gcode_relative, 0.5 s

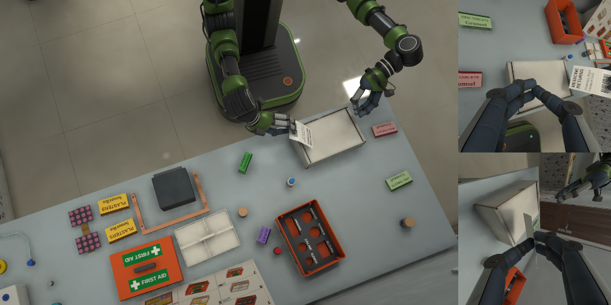R 616 -102 979, 29 85 -43, -6 46 88, 0, tips 0 -7 145, 12 6 146, -12 6 146. L 611 131 971, 51 -40 -76, -15 -91 38, 0, tips 0 4 145, 12 -6 146, -12 -6 146. Base. Camera 978 -407 2238, -26 7 -96, 26 97 0

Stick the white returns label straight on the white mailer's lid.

T1 G91 G1 X21.2 Y110.0 Z0.6 A-3.9 B9.5 C16.1 S0.0
T2 G91 G1 X0.3 Y0.3 Z-0.2
